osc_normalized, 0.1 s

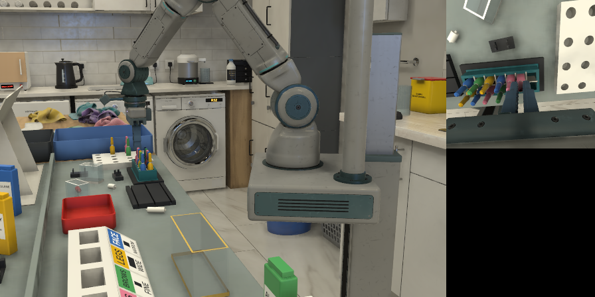R 521 -90 88, 0 -1 -100, 40 -92 1, 8. Base. Camera 110 1258 381, 11 -97 -21, -99 -11 -1

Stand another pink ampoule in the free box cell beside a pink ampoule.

[0.001, 0.001, -0.006, 0.000, 0.000, 0.000, 0.89, 0.000, 0.000, 0.000]
